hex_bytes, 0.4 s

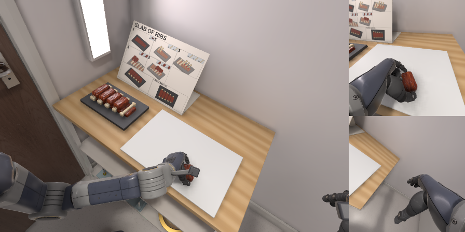R 380 408 91, 0 100 0, 56 0 83, 96, tips 15 -12 123, 21 106 124, 4 106 125, -13 107 122, -28 104 102. L 127 642 298, 53 85 -1, -3 0 -100, 45, tips 15 -6 124, 15 -88 125, 6 -43 74, -10 -40 66, -21 -39 60. Base. Camera 669, 9 75 66, 99 -12 0

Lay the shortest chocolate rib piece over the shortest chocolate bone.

800800800800800800000800800800800800800800800800800800800800800800800800800800800800C088067667F98068A97F980080A7F38007FF7E78048007E6800800800
